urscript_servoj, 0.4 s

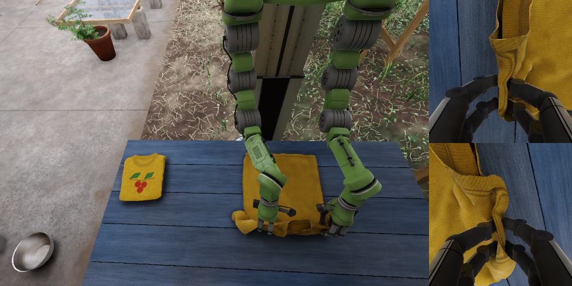R joints -12 17 23 70 32 -108 62, 648 -94 879, 36 2 -93, 89 -29 34, 0, tips 17 -7 148, 18 8 149, -18 8 149, -18 -7 149. L joints -4 16 24 70 41 -108 38, 649 132 879, 34 -14 -93, -94 0 -34, 0, tips 19 7 147, 18 -8 147, -18 -7 148, -18 9 148. Torso joints 726. Base. Camera 837 -229 1750, -55 -8 -83, -5 100 -6
servoj([-0.2023, 0.2937, 0.4064, 1.2176, 0.5507, -1.8779, 1.0870]) # right
rq_move(255) # right
set_thumb([0.017, -0.007, 0.148]) # right
set_index([0.018, 0.008, 0.149]) # right
set_middle([-0.018, 0.008, 0.149]) # right
set_ring([-0.018, -0.007, 0.149]) # right
servoj([-0.0642, 0.2765, 0.4255, 1.2155, 0.7214, -1.8910, 0.6639]) # left
rq_move(255) # left
set_thumb([0.019, 0.007, 0.147]) # left
set_index([0.018, -0.008, 0.147]) # left
set_middle([-0.018, -0.007, 0.148]) # left
set_ring([-0.018, 0.009, 0.148]) # left
set_torso([0.726])
set_base([0.000, 0.000, 0.0000])

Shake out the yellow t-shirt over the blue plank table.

servoj([-0.1869, 0.3328, 0.3835, 1.1723, 0.5730, -1.8643, 1.0178]) # right
set_thumb([0.018, 0.024, 0.128]) # right
set_index([0.018, -0.035, 0.118]) # right
set_middle([-0.018, -0.035, 0.118]) # right
set_ring([-0.018, 0.035, 0.118]) # right
servoj([-0.0654, 0.3215, 0.4050, 1.1596, 0.7173, -1.8906, 0.6633]) # left
set_thumb([0.018, -0.020, 0.130]) # left
set_index([0.018, 0.032, 0.120]) # left
set_middle([-0.018, 0.034, 0.119]) # left
set_ring([-0.018, -0.032, 0.119]) # left
